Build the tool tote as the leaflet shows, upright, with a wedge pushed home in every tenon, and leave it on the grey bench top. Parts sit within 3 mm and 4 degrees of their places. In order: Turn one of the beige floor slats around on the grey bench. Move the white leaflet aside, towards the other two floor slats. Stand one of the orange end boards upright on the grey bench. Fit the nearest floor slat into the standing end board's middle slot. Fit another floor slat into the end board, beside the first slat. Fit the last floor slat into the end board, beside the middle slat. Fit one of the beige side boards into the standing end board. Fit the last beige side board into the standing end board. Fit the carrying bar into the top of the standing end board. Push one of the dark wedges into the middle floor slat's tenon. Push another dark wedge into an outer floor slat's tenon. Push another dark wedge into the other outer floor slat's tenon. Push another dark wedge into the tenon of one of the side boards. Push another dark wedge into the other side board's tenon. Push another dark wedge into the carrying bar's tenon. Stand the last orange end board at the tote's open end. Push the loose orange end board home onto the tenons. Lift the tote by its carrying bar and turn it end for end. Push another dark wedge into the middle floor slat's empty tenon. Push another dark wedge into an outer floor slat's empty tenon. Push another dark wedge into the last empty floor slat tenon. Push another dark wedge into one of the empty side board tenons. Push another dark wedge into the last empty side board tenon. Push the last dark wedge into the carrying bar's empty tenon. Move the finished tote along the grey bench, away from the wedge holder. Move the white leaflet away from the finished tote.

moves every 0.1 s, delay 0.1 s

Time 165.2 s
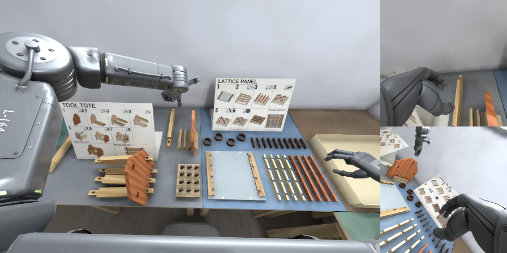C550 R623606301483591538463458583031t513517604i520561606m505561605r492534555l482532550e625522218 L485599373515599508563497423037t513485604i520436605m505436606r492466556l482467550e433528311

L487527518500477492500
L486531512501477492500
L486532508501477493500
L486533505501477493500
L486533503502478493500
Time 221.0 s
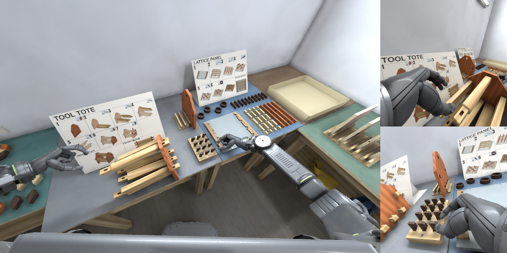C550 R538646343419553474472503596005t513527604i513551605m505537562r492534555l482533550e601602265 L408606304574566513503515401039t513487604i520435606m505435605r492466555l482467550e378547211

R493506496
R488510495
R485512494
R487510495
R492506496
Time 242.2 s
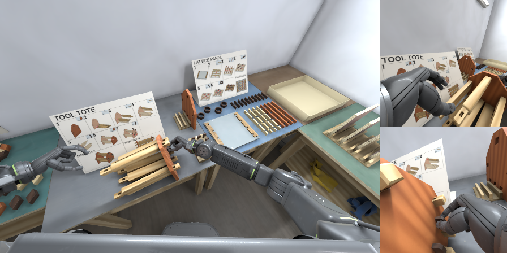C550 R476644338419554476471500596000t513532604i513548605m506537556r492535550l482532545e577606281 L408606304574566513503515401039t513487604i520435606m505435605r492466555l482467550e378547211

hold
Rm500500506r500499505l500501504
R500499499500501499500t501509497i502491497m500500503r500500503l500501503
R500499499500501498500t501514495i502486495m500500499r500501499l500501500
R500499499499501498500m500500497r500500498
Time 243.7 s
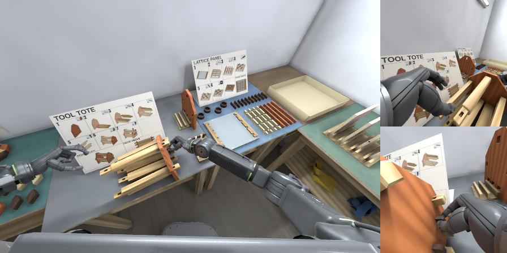C550 R476645338423559476473504596000t512533604i513547605m506538553r492535548l482534543e574607280 L408606304574566513503515401039t513487604i520435606m505435605r492466555l482467550e378547211

R502513500499500502500
R503514500498500503500
R503510500
Rt502516493i503484492r499501499
Rt501519492i504481491
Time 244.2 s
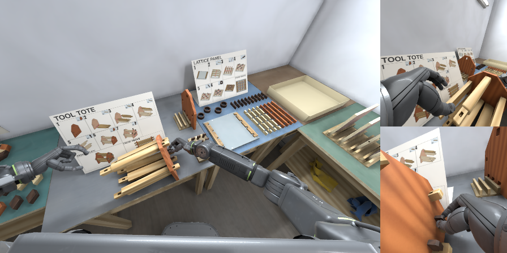C550 R476649339422557475473504596000t514533604i513547605m506538553r492535547l482535543e574607281 L408606304574566513503516401039t513487604i520435606m505435605r492466555l482467550e378547211

R502504499500501500500t501522490i504478489
R501503499t500524488i503475487
Rt501527485i505473484
Rt502528484i506472483
hold
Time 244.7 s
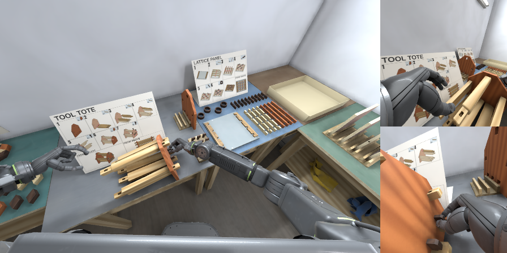C550 R477650339421556476474504596000t514534603i514547605m506538553r491536547l482535543e574607281 L408606305574566513503516401039t513487604i520435606m505435605r492466555l482467550e378547212

Rt500515494i502485493
Rt500499500i501500500
Ri501501500
Rt500498500i501501500
Rt500498500i500501500
Rt500498500i500502500
Rt499494500i499505500m500499504r500499503l500499503
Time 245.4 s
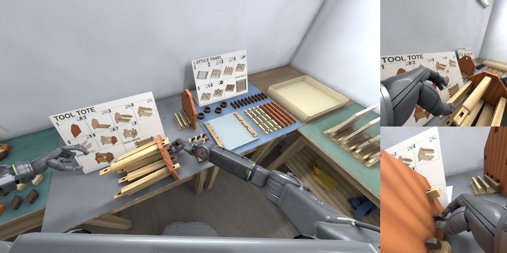C550 R477650338421557476474505596000t514531604i514549605m506538553r491536547l482535543e574607281 L408606304574566513503515401039t513487604i520435606m505435605r492466555l482467550e378547211

Rt499493501m500499506
Rt498492501m500499506r500498506l500498505
Rt499493501i499501500m499500505r500500503
R504496500t499494501m499500504r500501503l500500503
R510490502m500500502r500500502l501500501
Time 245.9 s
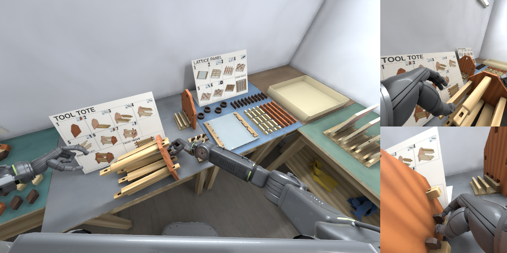C550 R477650338421557476474505596008t512524604i513554605m505536560r491535552l481533548e574607280 L408606304574566513503515401039t513487604i520435606m505435605r492466555l482467550e378547211

R517484504m500500502r500500502l501500501
R524480507500500501500t501502500l501500501
R532479510499499502500t501503500r500500501l500500501
R541479513499499504500r500499501l500500501
R549480516499499505500t500502500
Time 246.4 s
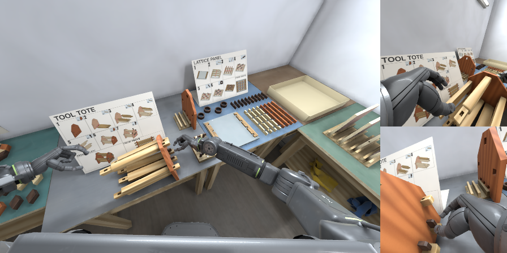C550 R487643342421555475473505596009t513523605i513554605m505536562r491535555l482533550e583603282 L408606304574566513503515401039t513487604i520435606m505435605r492466555l482467550e378547211

R554481518499500506500
R559484520499500506500
R563489522498499506500
R564496522498499506500
R564504522498499506500
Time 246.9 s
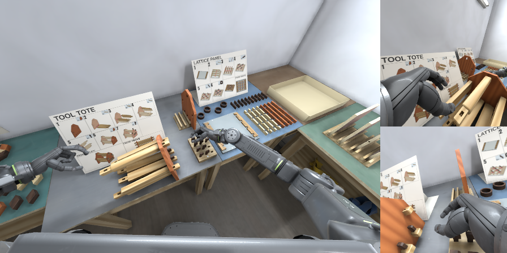C550 R507638350417550474473505596008t513524605i513554605m505536562r491534555l482533550e591600279 L408606304574566513503515401039t513487604i520435606m505435605r492466555l482467550e378547211

R561512521499499507500
R560518521499500506500
R549521517499500505500
R529522510499500504500
R512519503
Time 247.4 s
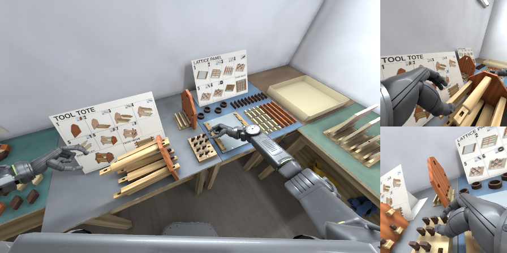C550 R530643358414542472472505596008t513524605i513554605m505536562r491534555l482533550e589601279 L408606304574566513503515401039t513487604i520435606m505435605r492466555l482467550e378547211

hold
hold
R500502499
hold
hold
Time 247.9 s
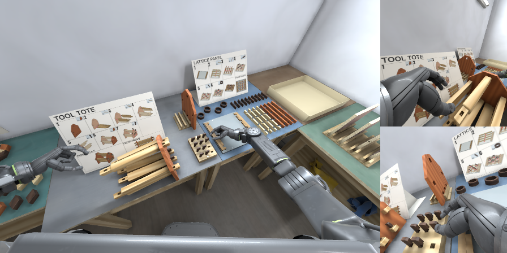C550 R532647359413541472471505596008t513524605i513554605m505536562r491534555l482533550e585602281 L408606304574566513503515401039t513487604i520435606m505435605r492466555l482467550e378547211

hold
hold
R495490497501500499500e510497497
R487480494501500498500
R475469489501500496500
R464463485502500495500
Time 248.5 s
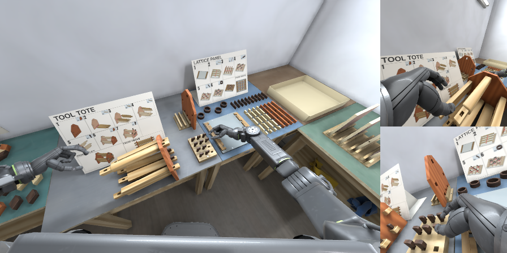C550 R528643358414543472472505596008t513524605i513554605m505536562r491534555l482533550e589601279 L408606304574566513503515401039t513487604i520435606m505435605r492466555l482467550e378547211

R455459481502500494500
R449460479503500493500
R444467478503500493500
R441479477503500493500
R441498477503500493500
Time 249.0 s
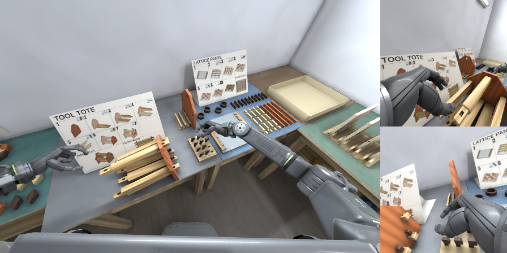C550 R508630350419553474473505596008t513524605i513554605m505536562r491534555l482533550e595595281 L408606304574566513503515401039t513487604i520435606m505435605r492466555l482467550e378547211

R443516477503500493500
R446529478503500493500
R450534479502500493500
R457532482502500494500
R466526486502500495500
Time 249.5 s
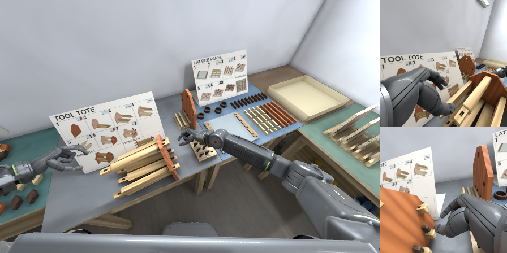C550 R488639343424561476473505596008t513524605i513554605m505536562r491534555l482533550e587598284 L408606304574566513503515401039t513487604i520435606m505435605r492466555l482467550e378547211

R479517491
hold
hold
hold
hold
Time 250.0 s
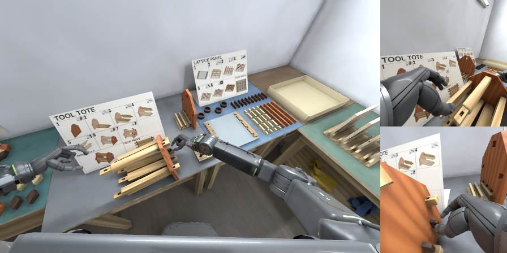C550 R481644340427564477473504596008t513524605i513554605m505536562r491534555l482533550e579603283 L408606304574566513503515401039t513487604i520435606m505435605r492466555l482467550e378547211

hold
R497503498
R492507496
R489510495
R488510495
R492507496
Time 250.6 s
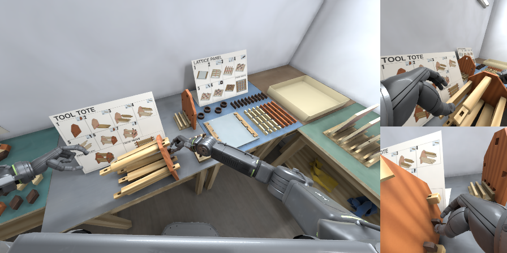C550 R479646339427564477473504596008t513524605i513554605m505536562r491534555l482533550e577604283 L408606304574566513503515401039t513487604i520435606m505435605r492466555l482467550e378547211

hold
hold
hold
Rt500504500i500498500
Rt500506500i500496500
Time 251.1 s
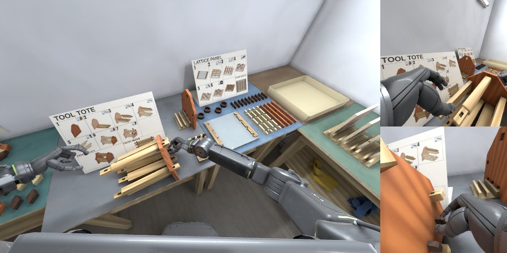C550 R476648339427564477473504596008t512525605i513554605m505536562r491534555l482533550e574605282 L408606304574566513503515401039t513487604i520435606m505435605r492466555l482467550e378547211

Ri500496500
Rt500506500i500495500
Rt500506500i500495500
Rt500504500i500495500
Rt500502499
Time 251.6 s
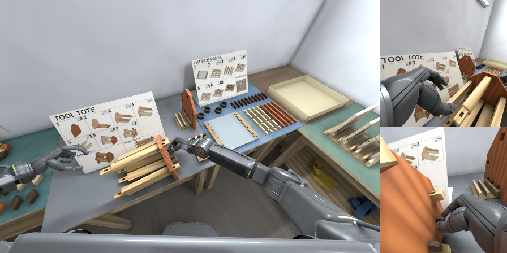C550 R476648339427564477473504596000t512531605i513549606m505536562r491534555l482533550e574605282 L408606304574566513503515401039t513487604i520435606m505435605r492466555l482467550e378547211

Rt501507497i501495498m500500499
Rt502512496i502491496m500500498r500500498l500500498
Rt502513495i502490495m500500497l501500498
Rt501513496m500500497r500500498
Rt501512496m500500497r500500498l501501498
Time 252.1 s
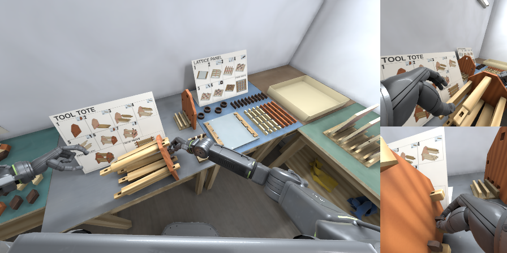C550 R476648339427564477473504596000t512533605i514548605m505536559r491534553l482533548e575605282 L408606304574566513503515401039t513487604i520435606m505435605r492466555l482467550e378547211

Rm500500497r500500498
Rr500500498l500500498
Rm500500497r500500498l500500498
R501499500
Rm500500498r500500498l500500498
Rm500500498r500501498
hold
R501499500
Ri501490497m500501499r500501498l500501499
hold
Rt502510497l501499501
Rl501499501
hold
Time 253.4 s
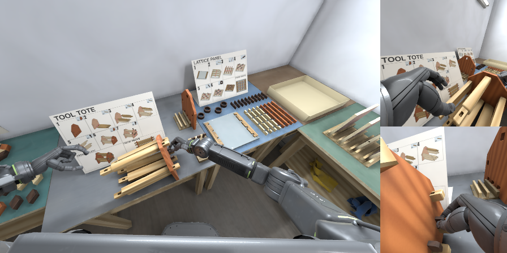C550 R476648339427564477473504596000t513532605i513547605m505538553r492536547l482533544e574605283 L408606304574566513503515401039t513487604i520435606m505435605r492466555l482467550e378547211

Rt501511496l501499501
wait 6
Rt501512496i502490496m500499508r500498507l500501505
R501500499501501500500t503524489i504479489m500499506r500499505l500501503
R501501499t505533482i507470482m500500502r500500502l500501500
R501502499i506471483m500500497r500500498
R501502499502500500500r500500498
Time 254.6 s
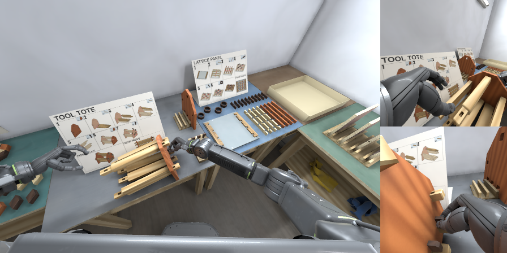C550 R476648339426564478474503596000t512533605i514546605m505537557r492535551l482533546e574606282 L408606304574566513503515401039t513487604i520435606m505435605r492466555l482467550e378547211

R501502499m500500498r500500498l500500498
R501503499502500499500m500500498r500501498
hold
R501503499
R501503499501500499500t504531482m500501498r499501499l500501499
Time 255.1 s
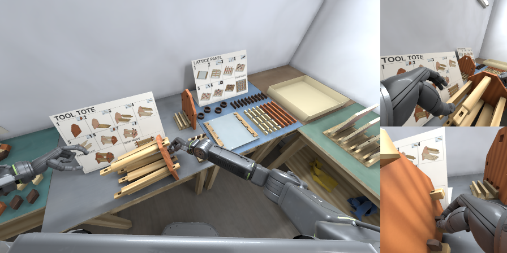C550 R476649339427565479474502596000t513533605i514546605m506537554r492535548l482533544e574606282 L408606304574566513503515401039t513487604i520435606m505435605r492466555l482467550e378547212

hold
R501503499
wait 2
Rt502517493i503484493
Rt500500501i500499500
Rt500499500i500501500
Rt500499500i500502500
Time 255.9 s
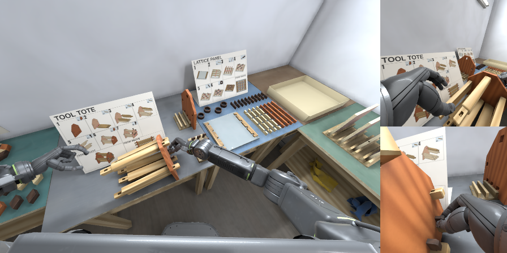C550 R477649339427565480474501596000t513532605i513547605m506538553r491536548l482534544e574606282 L408606305574566513503516401039t513487604i520435606m505435605r492466555l482467550e378547212

Rt500499499i500502500
Rt500498499i500503500
Rt499493499i499507499m500499504r500500501l500499502
Rt499492500i499506500r501497503l501498502
Rt499492500i499503500m500499507r500498505l500499504
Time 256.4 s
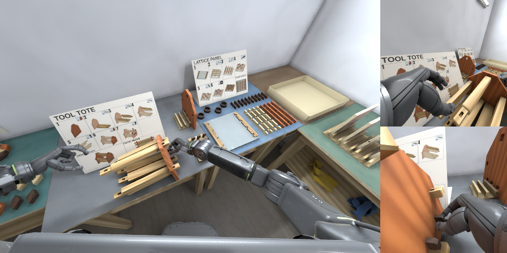C550 R477650339427566479474501596005t513528604i513553605m506537554r491536548l482534544e574607281 L408606304574566513503515401039t513487604i520435606m505435605r492466555l482467550e378547211

Rm500500504r500499503
R503495500m500501503r500500502l500500502
R509489501m500500502r500500502l501500501
R516483504500500501500t501500501l501500501e517491504
R523480506500500502500t501502500m500500502r500500502l501500501e523486506
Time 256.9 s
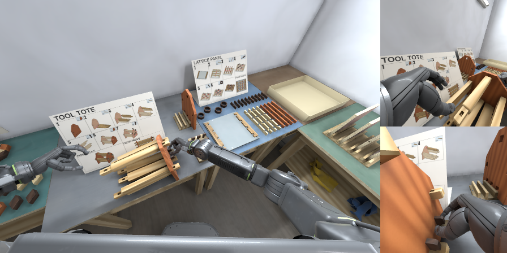C550 R477649339427566479474501596012t512522604i513555605m506537560r492534553l482533548e575606281 L408606304574566513503515401039t513487604i520435606m505435605r492466555l482467550e378547211

R532478510499500503500t501503500r500500502l500500502e530480509
R542478513498500505500
R552479518497499507500
R559480520496499508500
R564484523496500509500
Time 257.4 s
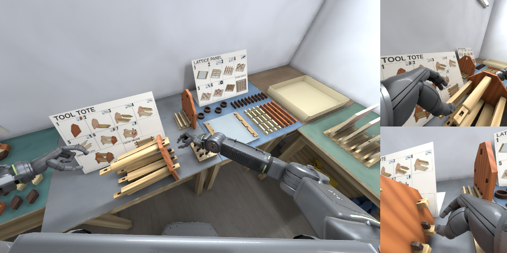C550 R490641343425562478473502596009t513524604i513554605m506537562r492534555l482533550e587598284 L408606304574566513503515401039t513487604i520435606m505435605r492466555l482467550e378547211

R565490524496500510500
R565498523497500510500
R564506522497499511500
R563514521497499510500
R561520521497499510500
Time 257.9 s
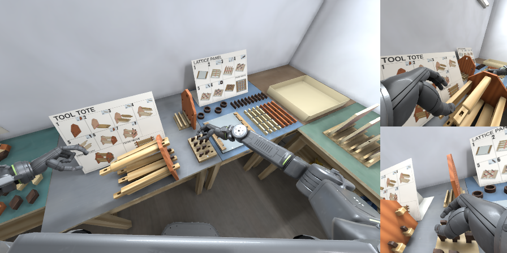C550 R515638353418551474473504596009t513524604i513554605m506537562r492534555l482533550e595596280 L408606304574566513503515401039t513487604i520435606m505435605r492466555l482467550e378547211

R548523516497500508500
R527523508498500506500
R509519502
hold
R499505498
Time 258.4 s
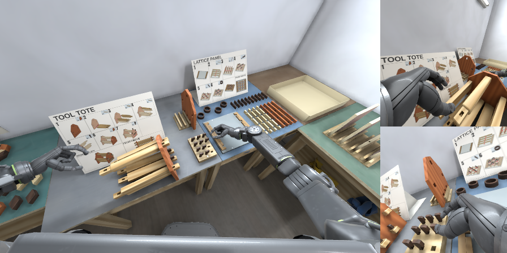C550 R532646359413541472471505596009t513524604i513554605m506537562r492534555l482533550e587600282 L408606304574566513503515401039t513487604i520435606m505435605r492466555l482467550e378547211

hold
hold
hold
hold
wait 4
R494504496
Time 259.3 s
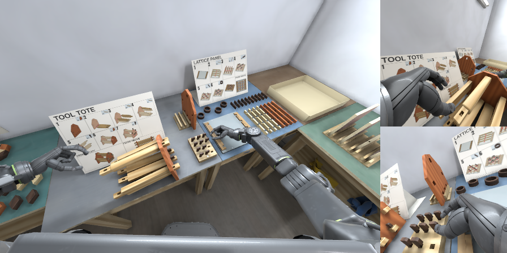C550 R532647359413541472471505596009t513524604i513554605m506537562r492534555l482533550e586600282 L408606304574566513503515401039t513487604i520435606m505435605r492466555l482467550e378547211

R488507494
R483509493
R484509494
R489506495
hold
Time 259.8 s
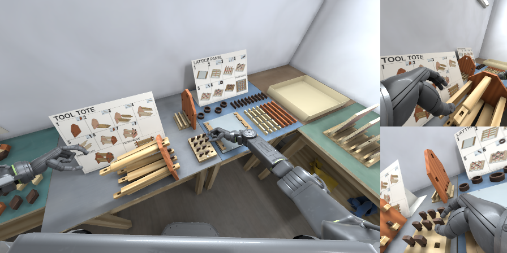C550 R526650357413541472471505596009t513524604i513554605m506537562r492534555l482533550e584602281 L408606304574566513503515401039t513487604i520435606m505435605r492466555l482467550e378547211

hold
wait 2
Rt500501500i501497500
Rt500504500i501495500
hold
Rt500504500i500495500
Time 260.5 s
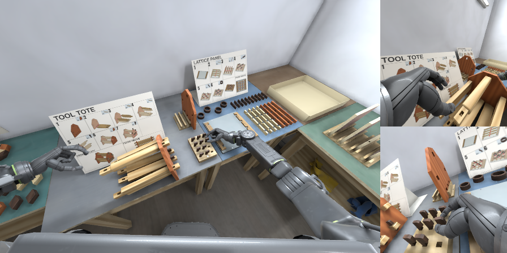C550 R526651357413541472471505596005t513526604i513551605m506537562r492534555l482533550e584603281 L408606304574566513503515401039t513487604i520435606m505435605r492466555l482467550e378547211

Rt500503500i500495500
Rt499503500i500495500
Rt500504500i501495500
Rt500501500i500497499
Rt501506498i501493497m500500499r500500499l500500499
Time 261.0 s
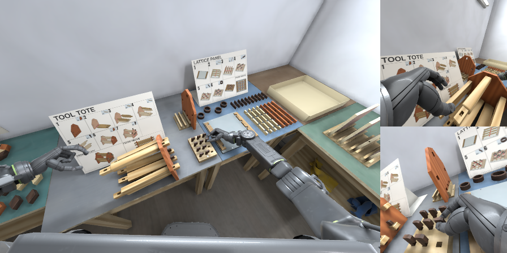C550 R526651357413541472471505596000t513529605i513547606m506537562r492534555l482533550e584603281 L408606304574566513503515401039t513487604i520435606m505435605r492466555l482467550e378547211

Ri502492496m500500497r500500497l501500498
Rt501512497i501492497
Rm500500497l501500498
Rt501511497m500500497r500500498l500500498
Rt501506498i501493498r500500498l500500498
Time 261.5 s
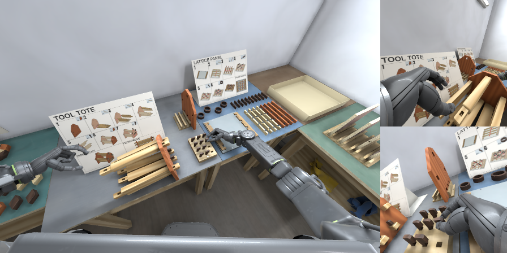C550 R526651357413541472471505596000t513531605i514546606m506537558r492534552l483533548e584603281 L408606304574566513503515401039t513487604i520435606m505435605r492466555l482467550e378547211

Rr500501498
Rl500501499
hold
Rl501499500
Rl501499500
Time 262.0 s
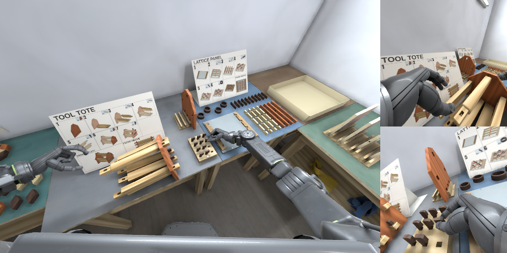C550 R526651357413541472471505596000t513530605i514546606m506537556r492534550l483533546e584603281 L408606304574566513503515401039t513487604i520435606m505435605r492466555l482467550e378547211

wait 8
R501491499
R500483499
R499476498e518492497
R497473496499500500500
R493472492498500499500
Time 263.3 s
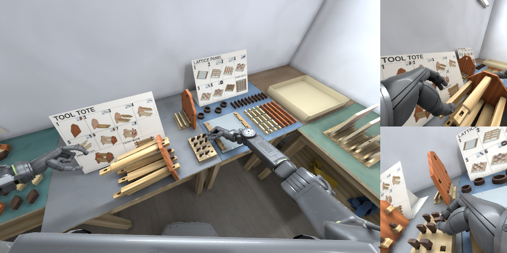C550 R525646357413541472471505596000t513530605i514546606m506537556r492534550l483532546e587602280 L408606304574566513503515401039t513487604i520435606m505435605r492466555l482467550e378547211

R489473488497500498500
R485473485497500497500
R483472483497500496500
R477467478496499495500
R472464473495499494500
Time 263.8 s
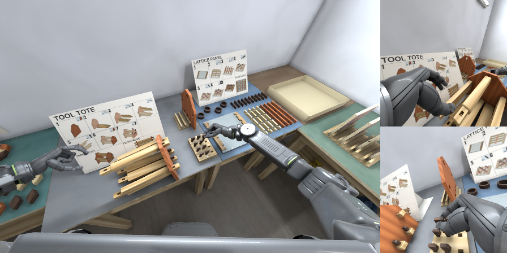C550 R520635352415544471472510596000t513530605i514546606m506537556r492534550l483532546e596597278 L408606304574566513503515401039t513487604i520435606m505435605r492466555l482467550e378547211

R464466467494500494500
R459473461493500494500
R455490458493500493500
R455507457492499493500
R456523459492499493500
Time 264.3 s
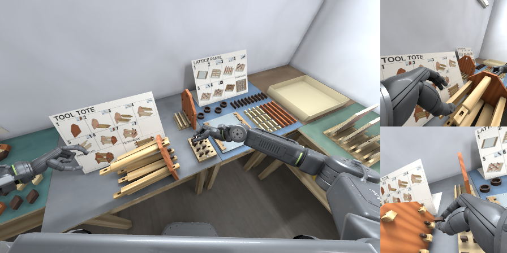C550 R504626338420550467474521594000t513530604i514546606m506537556r492534550l483532546e603586283 L408606304574566513503515401039t513487604i520435606m505435605r492466555l482467550e378547211

R459532463492500493500
R462533467494500494500e473522503
R466530472495500495500
R471522478
R476515483498500498500
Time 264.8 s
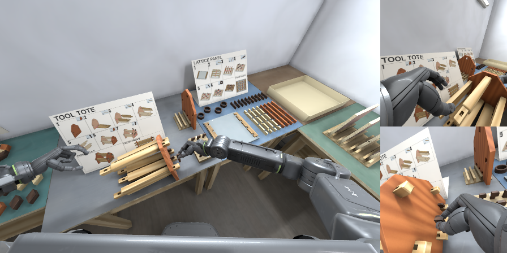C550 R488639323425553461475532591000t513530604i514546606m506537556r492534550l483532546e592594285 L408606304574566513503515401039t513487604i520435606m505435605r492466555l482467550e378547211

R484508489
hold
hold
hold
hold
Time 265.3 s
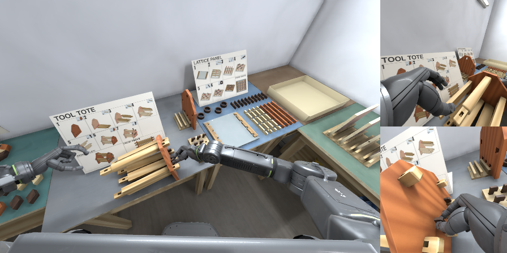C550 R483641321425553461476533591000t513530604i514546606m506537556r492534550l483532546e589597284 L408606304574566513503515401039t513487604i520435606m505435605r492466555l482467550e378547211

R500500499501499500500
R500502500501498500500
R500503500501497501500
R501503499
R501503499
R501502499500500500500
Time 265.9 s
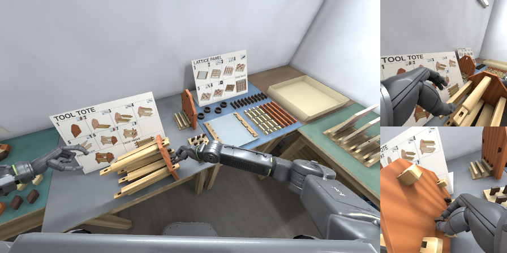C550 R483642321426553459473532591000t513530604i514546606m506537556r492534550l483532546e589596285 L408606304574566513503515401039t513487604i520435606m505435605r492466555l482467550e378547211

R500501500
R500501501
R499500502
hold
R500501499503500501500
